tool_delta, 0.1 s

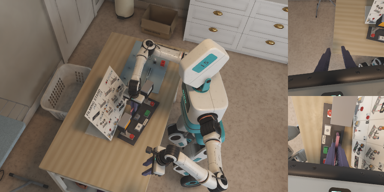R -39 1604 981, 0 100 0, -88 0 48, 8. L 29 1400 500, -43 90 4, 11 1 99, 39. Base. Camera 1780, 1 83 56, 100 -2 0

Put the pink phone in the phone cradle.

R500499505500500500492 L500500500 B500500500
